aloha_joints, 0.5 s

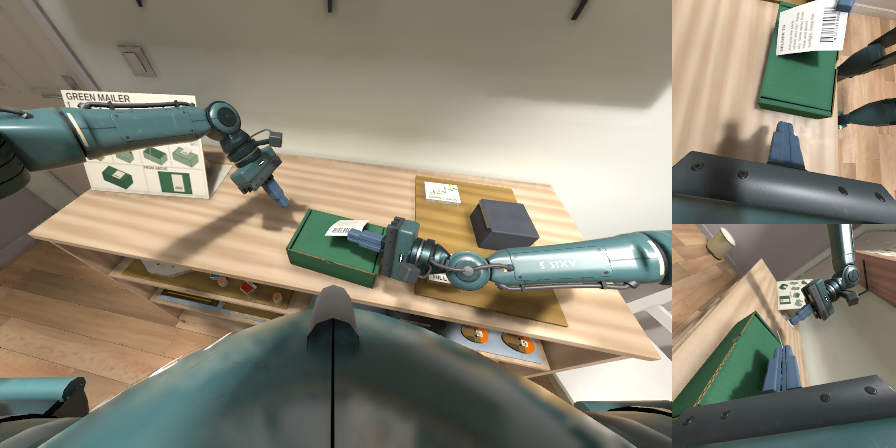R joints 78 57 -119 128 -64 -24 57, 392 -42 141, 50 85 -19, 36 0 93, 0. L joints 96 36 -110 78 129 -68 -80, 509 127 128, -18 -46 -87, -94 35 1, 0. Torso joints 439. Base. Head -1 49. Camera 107 0 513, 65 -1 -76, -1 -100 0
[1.672, 0.626, -1.916, 1.362, 2.244, -1.180, -1.397, 0.00, 1.357, 0.995, -2.076, 2.240, -1.118, -0.422, 0.989, 0.00, 0.439, 0.000, 0.000, 0.000, -0.009, 0.864]

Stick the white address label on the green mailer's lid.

[1.657, 0.442, -1.920, 1.425, 2.201, -1.032, -1.186, 0.00, 1.266, 0.962, -2.071, 2.199, -1.205, -0.456, 1.009, 0.00, 0.438, 0.000, 0.000, 0.000, -0.009, 0.864]
